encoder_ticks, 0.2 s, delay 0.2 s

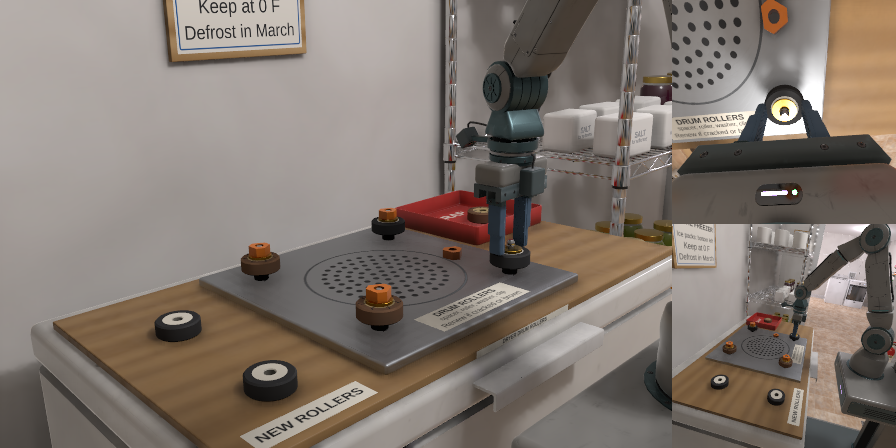R joints 24 15 4 126 -2 38 -19, 420 -138 73, 1 0 -100, -1 -100 0, 46. Torso joints 489. Camera -137 674 381, 73 -63 -27, -66 -75 -4
2325,2221,2091,3483,2031,2483,1831,46,489

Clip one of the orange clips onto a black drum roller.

2294,2285,2094,3359,2024,2543,1867,46,489
